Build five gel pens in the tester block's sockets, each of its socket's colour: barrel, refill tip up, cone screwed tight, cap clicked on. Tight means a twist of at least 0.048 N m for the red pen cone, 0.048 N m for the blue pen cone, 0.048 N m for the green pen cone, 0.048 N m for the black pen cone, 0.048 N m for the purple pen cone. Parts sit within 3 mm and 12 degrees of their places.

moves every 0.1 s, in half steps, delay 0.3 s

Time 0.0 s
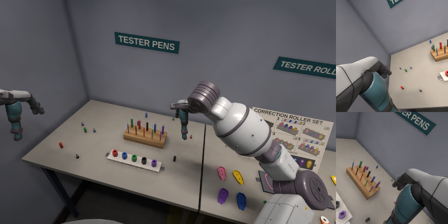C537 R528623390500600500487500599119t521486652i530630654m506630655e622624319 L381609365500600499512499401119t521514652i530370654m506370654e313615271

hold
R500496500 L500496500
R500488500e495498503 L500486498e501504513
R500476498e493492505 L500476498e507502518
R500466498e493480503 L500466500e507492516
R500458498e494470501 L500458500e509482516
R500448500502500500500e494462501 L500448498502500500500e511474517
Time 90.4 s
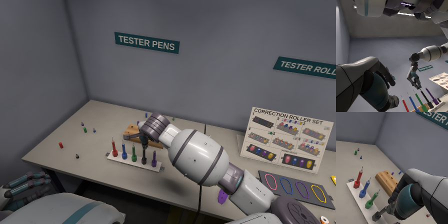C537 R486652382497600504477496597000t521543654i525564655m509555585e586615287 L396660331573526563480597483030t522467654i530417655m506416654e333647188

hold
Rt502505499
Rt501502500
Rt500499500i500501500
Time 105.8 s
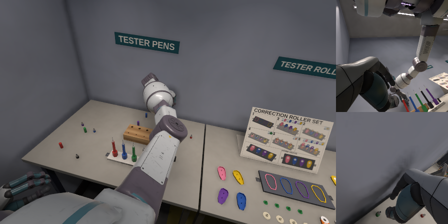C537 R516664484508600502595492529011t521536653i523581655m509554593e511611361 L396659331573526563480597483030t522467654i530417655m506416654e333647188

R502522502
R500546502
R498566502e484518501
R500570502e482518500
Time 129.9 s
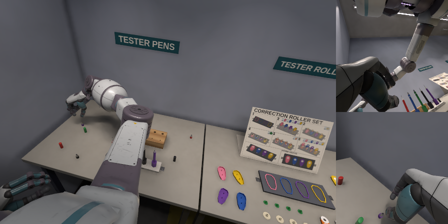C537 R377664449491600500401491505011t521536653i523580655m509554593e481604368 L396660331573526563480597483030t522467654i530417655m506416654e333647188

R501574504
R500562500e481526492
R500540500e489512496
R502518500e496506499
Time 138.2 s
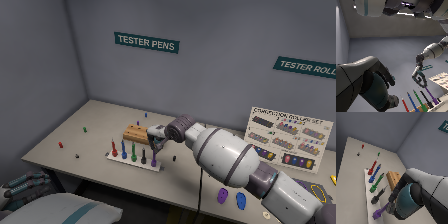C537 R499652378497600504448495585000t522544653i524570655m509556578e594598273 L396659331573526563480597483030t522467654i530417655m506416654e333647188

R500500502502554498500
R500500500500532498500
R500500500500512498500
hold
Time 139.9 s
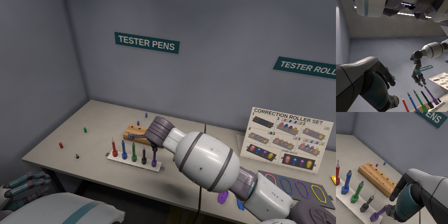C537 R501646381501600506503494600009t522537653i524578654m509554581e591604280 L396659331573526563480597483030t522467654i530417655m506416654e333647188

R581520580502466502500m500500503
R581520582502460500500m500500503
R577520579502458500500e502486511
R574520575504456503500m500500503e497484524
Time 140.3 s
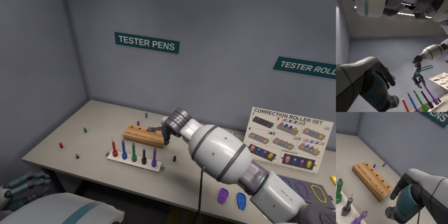C537 R516649396500600506484494599012t521535653i523581655m509554588e593602277 L396660331573526563480597483030t522467654i530417655m506416654e333647188

R574518575504456503500
R578520577502456502500
R579522580502458500500
R579522582502464500500
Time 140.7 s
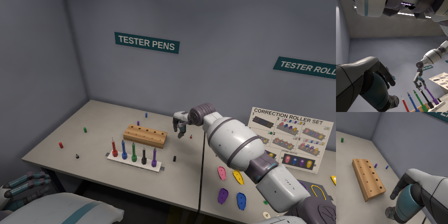C537 R532652413497600506453493588012t521535653i523581655m509554592e592600283 L396659331573526563480597483030t522467654i530417655m506416654e333647188

R572524574502472500500
R562526564500480500500
R542532543500488498500e471510553
R520540523
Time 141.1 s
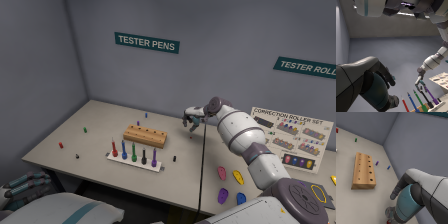C537 R549657430493600506431491572012t521535653i523581655m509554593e584606300 L396660331573526563480597483030t522467654i530417655m506416654e333647188

R509532506
hold
R502500500500500498500
R500502500
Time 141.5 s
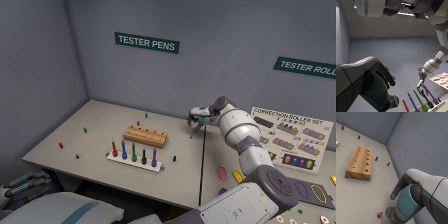C537 R555665437493600505427491568012t521535653i523581655m509554593e579609307 L396660331573526563480597483030t522467654i530417655m506416654e333647188

hold
R500514500
R502534502
R502558502
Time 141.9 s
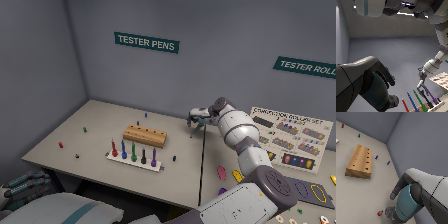C537 R555665437493600506427491568012t521535653i523581655m509554593e579609307 L396660331573526563480597483030t522467654i530417655m506416654e333647188

R500574502
R500568500e489524504
R500548500e493514503
R500524500
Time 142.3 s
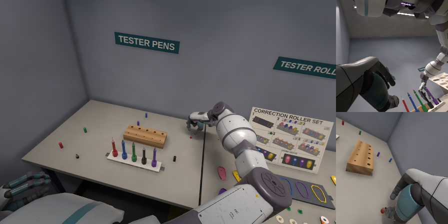C537 R556676437493600505427491568012t521535653i523581655m509554593e577614309 L396660331573526563480597483030t522467654i530417655m506416654e333647188

hold
hold
hold
Rt500501500
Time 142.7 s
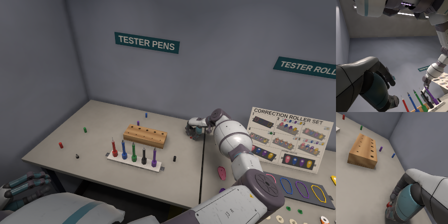C537 R556683437493600506427491568012t521535653i523581655m509554593e576616309 L396659331573526563480597483030t522467654i530417655m506416654e333647188

Rt500504500i501496500
Rt500505500i501495500
Rt500505500i501495500
Rt500505500i500495500
Rt500505500i500495500
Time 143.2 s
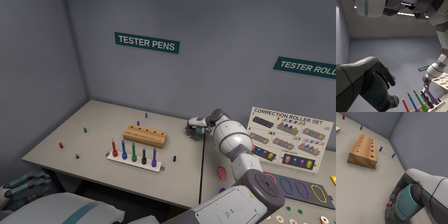C537 R556683437494600506427491568007t522538653i524578655m509554593e576616309 L396660331573526563480597483030t522467654i530417655m506416654e333647188

Rt499505500i500495500
Rt500501499i500498499
Rt501505498i501495498m500500498
R500502500t501507497i501493497m500499496
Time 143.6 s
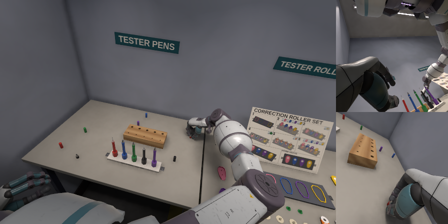C537 R556683437494600506427491568000t521543654i524573655m509554593e576616309 L396660331573526563480597483030t522467654i530417655m506416654e333647188

Rt501507498i501494498
R498486500m500500496
R498466500t501505499i501496499m500500496
R483452492500498500500t500505499m500500496
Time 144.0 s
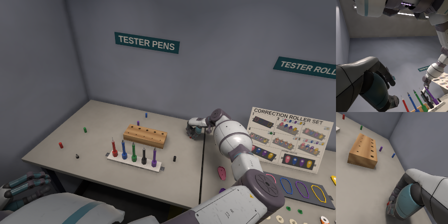C537 R556683437494600506427491568000t522544653i524572654m509553589e576616309 L396660331573526563480597483030t522467654i530417655m506416654e333647188

R459452481500494500500m500500496
R432454472500490500500
R413458466500486500500e516484481
R404462462500484502500t501505499i500495499m500501499e513484484
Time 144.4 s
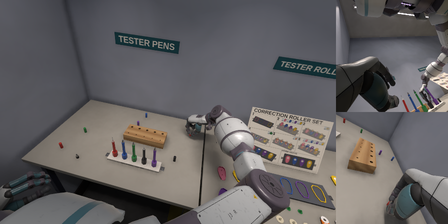C537 R551674435494600506426491566000t522544653i525572655m509554585e578613307 L396660331573526563480597483030t522467654i530417655m506416654e333647188

R400462459500482502500e508488491
R400464459500478502500e502492500
R400464459498474502500e498494508
R400464459498470502500t501506498i501494498e494496517
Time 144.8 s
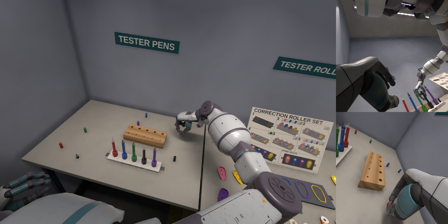C537 R531665427493600505419491557000t522544653i524572655m509554583e581610303 L396659331573526563480597483030t522467654i530417655m506416654e333647189

R400462461500468502500e489498522
R400462461500468502500e484498527
R400460461498466502500e481498535
R400462461498466502500e478498538
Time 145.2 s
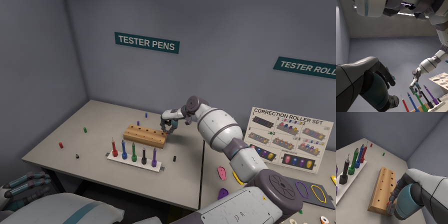C537 R509658417492600504408492539000t522544653i524572655m509555582e580609306 L396660331573526563480597483030t522467654i530417655m506416654e333647188

R400462461500468502500e475498542
R400462461500470502500e475496544
R398464460498472502500e470498547
R400462461498476502500e468496546
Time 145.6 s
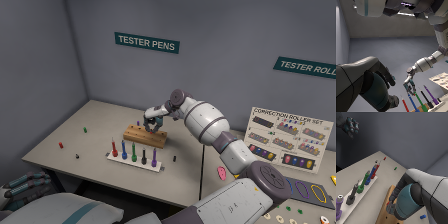C537 R487649408492600502402491515000t522544653i524572655m509555582e576608313 L396659331573526563480597483030t522467654i530417655m506416654e333647188

R400462461500480502500e468494544
R400464459500484500500
R404462460498486500500
R419476467498488502500
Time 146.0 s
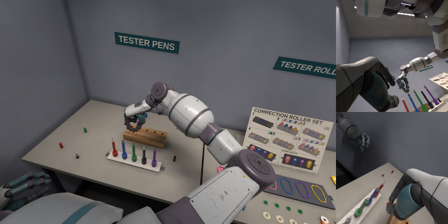C537 R465641399491600500400491497000t522544653i524572655m509555582e570607323 L396660331573526563480597483030t522467654i530417655m506416654e333647188

R441496478500492502500
R466516485
R485530493e496512499
R496530497e499508496
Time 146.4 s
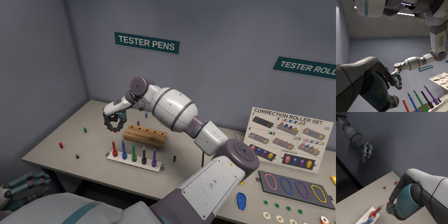C537 R448637392492600499401492488000t522544653i524572655m509555582e562607331 L396660331573526563480597483030t522467654i530417655m506416654e333647188

hold
hold
hold
R502502500
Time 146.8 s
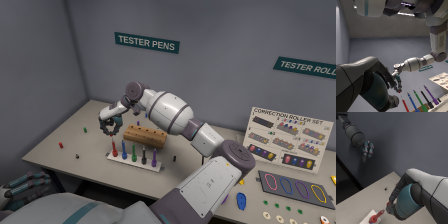C537 R446641391491600499401491488000t522544653i524572655m509555582e562609331 L396659331573526563480597483030t522467654i530417655m506416654e333647188

R502512502500500498500
R501524504502500498500
R501528504
R502526500
R500524500
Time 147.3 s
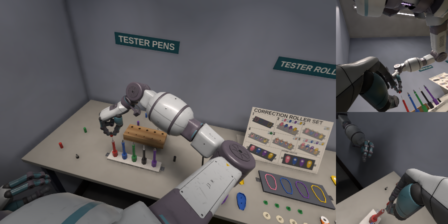C537 R446643391492600499401492488000t522544653i524572655m509555582e562610331 L396660331573526563480597483030t522467654i530417655m506416654e333647188

R500524500
R500514500
hold
hold
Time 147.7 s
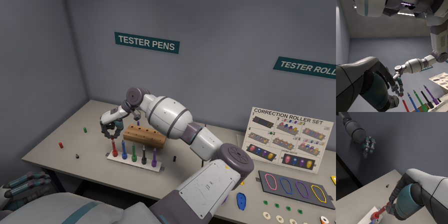C537 R446649392492600500401492488000t522544653i524572655m509555582e561613330 L396660331573526563480597483030t522467654i530417655m506416654e333647188

hold
R500502500
hold
R500504498
R500504498
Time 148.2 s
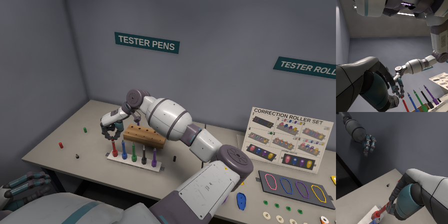C537 R446650392492600500401492488000t522544653i524572655m509555582e561613329 L396660331573526563480597483030t522467654i530417655m506416654e333647188

R500508500
R500512500
R498510500
R500504500
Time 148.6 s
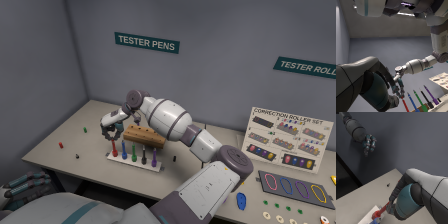C537 R446651392492600500401492488000t522544653i524572655m509555582e561614329 L396660331573526563480597483030t522467654i530417655m506416654e333647188

hold
hold
hold
R500502500500520498500
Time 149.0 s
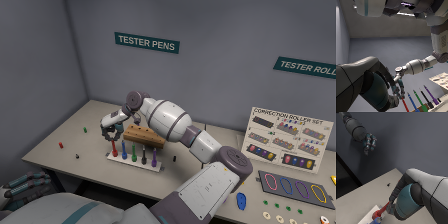C537 R446652392492600500401492488000t522544653i524572655m509555582e561614329 L396660331573526563480597483030t522467654i530417655m506416654e333647188

R500502500500544498500e530490476
R502502498500560500500
R503502496500568500500
R500502498502572500500e522512464
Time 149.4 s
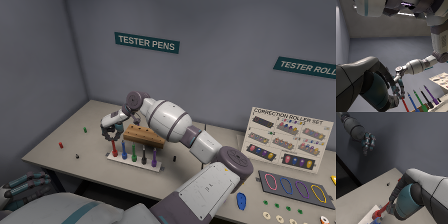C537 R446652392493600501400493498000t522544653i524572655m509555582e564613327 L396660331573526563480597483030t522467654i530417655m506416654e333647188

R500504498502572500500
R500504498502574500500
R498502498502576500500
R498502498502580500500
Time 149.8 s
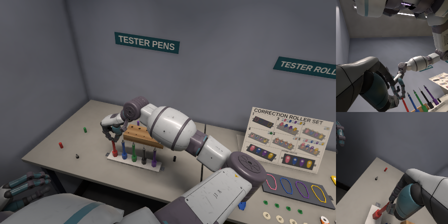C537 R446652391494600504412493547000t522544653i524572655m509555582e569614320 L396659331573526563480597483030t522467654i530417655m506416654e333647188

R498502500500586500500
R498502500500594498500e435546548
R496502499501596496500
R496500499503582496500
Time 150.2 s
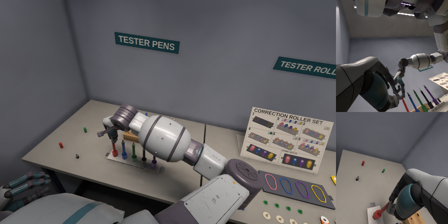C537 R447652391497600506452493588000t522544653i524572655m509555582e564623322 L396660331573526563480597483030t522467654i530417655m506416654e333647188

R496500499503560496500e433526545
R498502500501532496500
hold
R502502500500502498500
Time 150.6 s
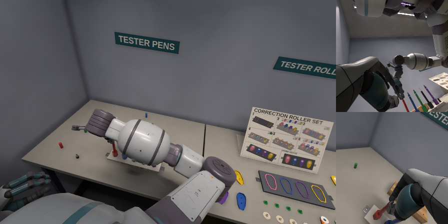C537 R446652391500600507513493599000t521544653i524572655m509555582e549631332 L396660331573526563480597483030t522467654i530417655m506416654e333647188

R500502500
Rt501504499i500496499
Rt500501500i500499500
Rt500499500i500501500
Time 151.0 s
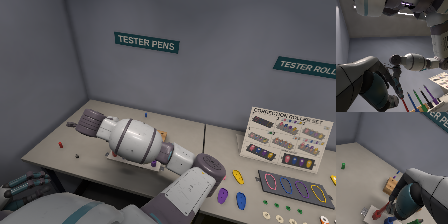C537 R446652391502600507522493597000t521544653i524572655m509555582e547631333 L396659331573526563480597483030t522467654i530417655m506416654e333647188

hold
Rt500499500i500501500
Ri500501500
R500498500t501497500i500503500
R498480500t501493500i499507500m500500503
R492464500500498500500m500498505
R474470497500492500500t500496500m500498505
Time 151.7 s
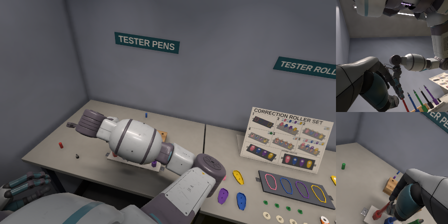C537 R446653391503600507522492597002t520542653i524574655m509555582e547631334 L396660331573526563480597483030t522467654i530417655m506416654e333647188

R452488494500482500500m500499504
R426508493500464500500m500500503e477496520
R406522493500446500500m500500503e480496516
R398528491500430502500m500501503e490498508
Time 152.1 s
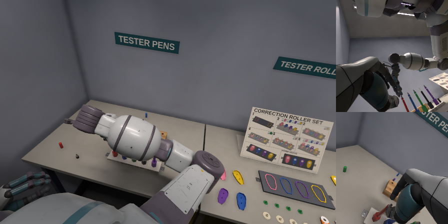C537 R442647390502600507518492598010t521536653i523580655m509553588e543630337 L396660331573526563480597483030t522467654i530417655m506416654e333647188

R398528489501418504500e499496504
R398526489501416504500e492494509
R398528491501424504500m499501501e478496516
R407530493499444506500e468504518
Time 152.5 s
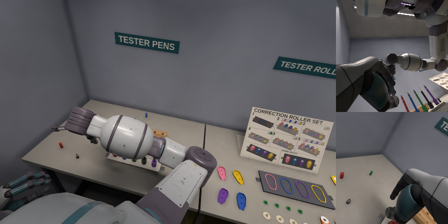C537 R422652389500600507474493596011t521536653i523581655m509553591e539628341 L396660331573526563480597483030t522467654i530417655m506416654e333647188

R426536493499462504500e467514513
R456540495499480504500e479518502
R482540496499492504500
R498526500
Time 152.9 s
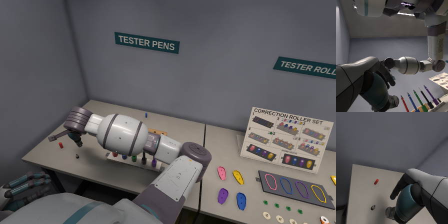C537 R401658387495600506432492573012t521536653i523581655m508554592e532628345 L396660331573526563480597483030t522467654i530417655m506416654e333647188

hold
hold
hold
R500524502
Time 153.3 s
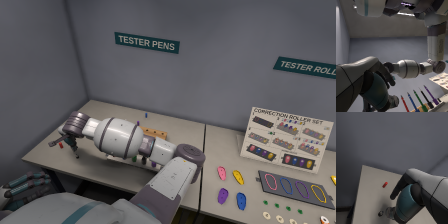C537 R397664386494600506427491568012t521536653i523581655m508554593e531631344 L396660331573526563480597483030t522467654i530417655m506416654e333647188

R503546505
R503568505
R501572504
R500562500e499526484
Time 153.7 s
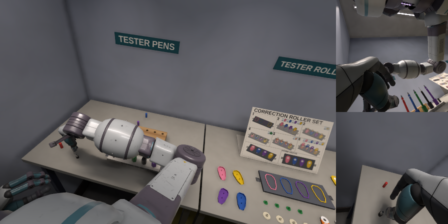C537 R397668386493600505427491568012t521536653i523581655m508554593e531634343 L396660331573526563480597483030t522467654i530417655m506416654e333647188

R500542500
R500520500
hold
hold
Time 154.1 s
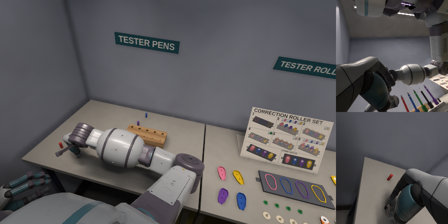C537 R397681387493600505427491568012t521536653i523581655m508554593e531639339 L396660331573526563480597483030t522467654i530417655m506416654e333647188

R500500500
Rt500501500i500498500
Rt500504500i500495500
hold
Rt500504500i500495500
Rt500503500i501495500
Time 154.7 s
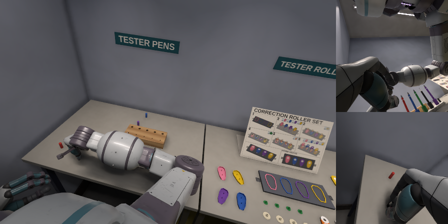C537 R397683387493600506427491568011t521536653i523580655m508554593e531640339 L396660331573526563480597483030t522467654i530417655m506416654e333647188

Rt500503500i501495500
Rt500503500i501495500
Rt500504500i500495500
Rt500504500i500495500
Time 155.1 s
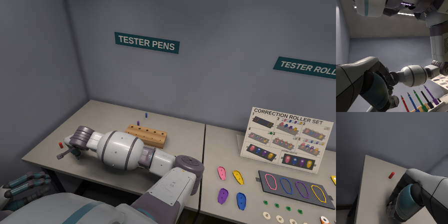C537 R397683387493600506427491568003t521541653i524573655m508554593e531640339 L396660331573526563480597483030t522467654i530417655m506416654e333647188

Rt500502500i500497499
Rt501505498i501494497m501500497
Rt501506498i501494497m501499496
R500498500t501508498i501492498m500500496
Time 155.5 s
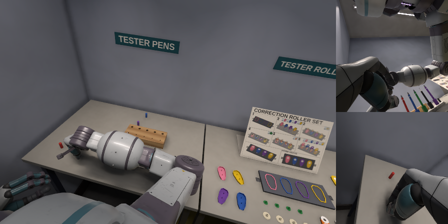C537 R397683387493600506427491568000t521543654i524570656m508554593e531640339 L396660331573526563480597483030t522467654i530417655m506416654e333647188

R502478500m500500496
R504452501500498500500m500500496
R516424499500494500500m500500496
R533408499500490500500e538438516
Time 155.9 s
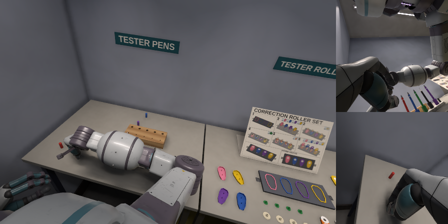C537 R397682387493600505427491568000t521544653i524569655m509554588e531639339 L396660331573526563480597483030t522467654i530417655m506416654e333647188

R562412499500486500500m500500496e563428503
R586428498498484500500e582432480
R601446495498480500500m500500496e592438462
R607454496500476500500e596438451
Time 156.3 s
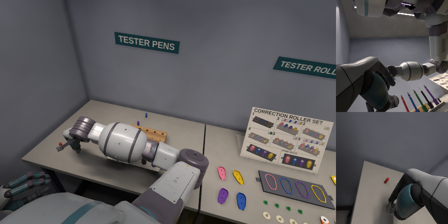C537 R402665387493600506424491564000t521543653i524569655m509554584e540627341 L396660331573526563480597483030t522467654i530417655m506416654e333647188

R611462495498472500500m500501498e592442441
R611460495498470500500
R611458497498468500500
R609462496496468499500
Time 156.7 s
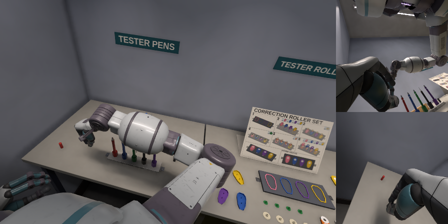C537 R424654386492600505414491551000t521543653i524569655m509554580e560614331 L396660331573526563480597483030t522467654i530417655m506416654e333647188

R611460497498470500500
R611462497498472500500
R611462495496474499500
R609462496496478499500e537472450
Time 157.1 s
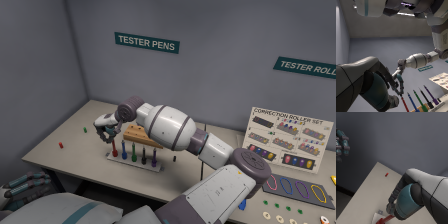C537 R448645384492600503405491530000t521543653i524569655m509555579e574606317 L396660331573526563480597483030t522467654i530417655m506416654e333647188

R605464495498482500500e535472450
R599472496498486500500e528480455
R578498496498490500500e520494463
R554526497498494498500e512504474
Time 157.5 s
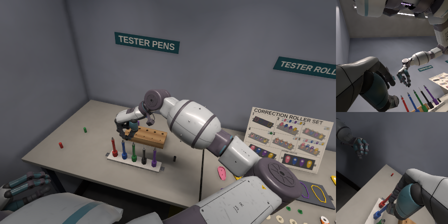C537 R471636383491600502401491512000t521543653i524569655m509555579e583600305 L396660331573526563480597483030t522467654i530417655m506416654e333647188

R529544500498496498500e503512484
R510542502
R500526500
R500510500
